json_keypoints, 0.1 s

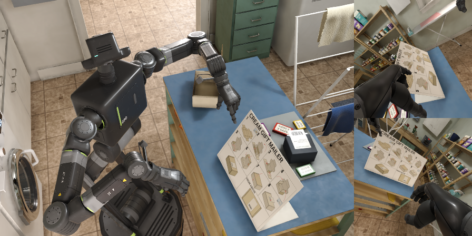R 397 -203 261, 6 9 -99, 86 49 10, 44, tips 15 18 124, 21 76 125, 4 76 126, -12 77 122, -27 79 109. L 422 228 260, 6 -9 -99, -87 48 -9, 71, tips 15 12 123, 15 -105 124, 6 -43 74, -10 -40 66, -22 -39 60. Base. Camera 791 -813 1412, -35 59 -73, 88 48 -4
{"right": {"points": [389.4, -212.9, 379.9, 369.1, -218.3, 257.5, 424.2, -186.9, 263.6], "thumb": [14.9, 17.5, 124.3], "index": [21.0, 76.4, 125.3], "middle": [4.3, 76.0, 125.7], "ring": [-12.3, 76.7, 121.6], "little": [-27.0, 79.1, 109.3]}, "left": {"points": [415.4, 238.9, 379.6, 382.5, 250.2, 256.0, 462.1, 206.4, 264.5], "thumb": [15.4, 12.0, 123.0], "index": [15.1, -105.4, 123.8], "middle": [6.0, -43.2, 74.2], "ring": [-9.8, -39.9, 65.9], "little": [-21.6, -38.7, 60.3]}, "base": [0.0, 0.0, 0.000]}

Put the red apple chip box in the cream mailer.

{"right": {"points": [389.1, -212.8, 379.6, 369.0, -218.3, 257.2, 423.9, -186.9, 263.3], "thumb": [15.0, 17.1, 124.3], "middle": [4.4, 76.1, 125.7], "ring": [-12.2, 76.7, 121.6], "little": [-27.1, 79.3, 109.3]}, "left": {"points": [419.9, 240.1, 381.8, 386.6, 249.9, 258.2, 467.9, 209.5, 266.7], "thumb": [15.5, 12.1, 123.3], "index": [15.2, -105.3, 123.1], "middle": [5.9, -43.4, 74.5], "ring": [-9.9, -39.9, 66.4], "little": [-21.4, -38.6, 60.2]}, "base": [-0.1, 0.1, 0.000]}
